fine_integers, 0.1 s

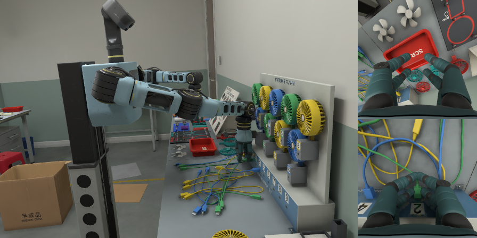R 548 22 845, -4 -1 -100, -1 100 -1, 0, tips 19 -4 130, 19 4 131, -19 13 131, -19 -13 131. L 370 322 964, 0 0 -100, 48 88 0, 25, tips 18 21 131, 19 -20 131, -19 -21 131, -19 21 131. Base. Camera 302 -1109 1288, -2 98 -22, 100 0 -7
54796,2175,84485,131,-31025,104,0,1896,-418,13026,1857,444,13125,-1857,1307,13055,-1857,-1281,13067,37035,32162,96377,7836,30409,-6,2481,1842,2053,13129,1857,-2048,13133,-1857,-2092,13084,-1857,2058,13094,0,0,0

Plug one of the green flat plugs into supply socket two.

55577,2073,84430,113,-31070,107,0,1865,2796,10543,1857,-3947,8730,-1857,-3167,9264,-1857,3194,9275,37236,32173,96293,7844,30430,-25,2557,1842,2069,13134,1857,-2068,13133,-1857,-2144,13086,-1857,2110,13096,8,0,0
